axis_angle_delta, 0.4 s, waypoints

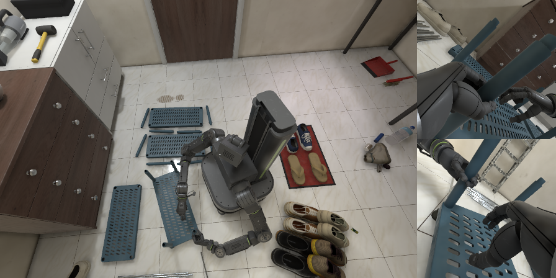R 437 106 137, 8 27 -96, 47 84 27, 55, tips 13 6 104, 20 73 105, 5 73 106, -9 34 56, -18 33 50. L 407 234 160, 8 -100 0, -100 -8 0, 2, tips 12 -29 103, 20 -46 105, 5 -42 104, -9 -37 47, -18 -35 42. Base. Camera 320 368 1559, -16 -46 -87, -93 37 -3

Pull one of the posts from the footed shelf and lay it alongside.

right position: -0.2 0.9 -6.6; rotation: -0.54 -0.25 0.81 8.6; gripper: 5.5; thumb: 0.0 0.0 0.0; index: 0.0 0.0 0.0; middle: 0.0 0.0 0.0; ring: 0.0 0.0 0.0; little: 0.0 0.0 0.0
left position: 0.0 0.2 0.6; rotation: 0.20 -0.78 -0.59 0.2; gripper: 0.0; thumb: 0.1 -3.3 -1.7; index: -0.4 2.2 -1.1; middle: -0.1 1.0 -0.6; ring: 0.0 0.1 0.1; little: 0.0 0.0 0.0
base: 0.0 0.0 0.0
